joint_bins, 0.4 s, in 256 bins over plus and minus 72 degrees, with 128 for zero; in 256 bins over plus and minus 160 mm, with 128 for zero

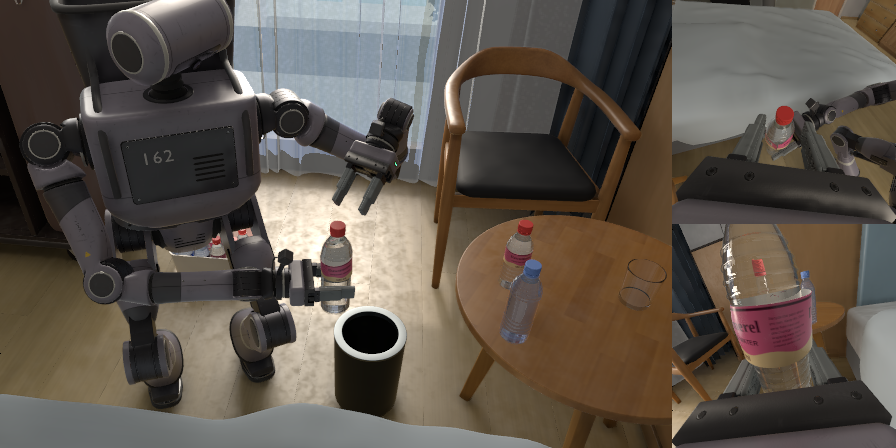R joints 35 -8 -71 74 -106 8 -43, 380 281 692, 24 97 -3, 97 -24 -1, 58. L joints 2 54 36 133 -77 88 -15, 349 296 871, 50 -65 -57, -79 -61 0, 50. Torso joints 152. Camera 1227 -74 1533, -75 29 -60, 35 94 2

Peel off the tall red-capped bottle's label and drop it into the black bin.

130 128 128 126 163 133 95 140 112 90 152 127 131 132 100 91 128
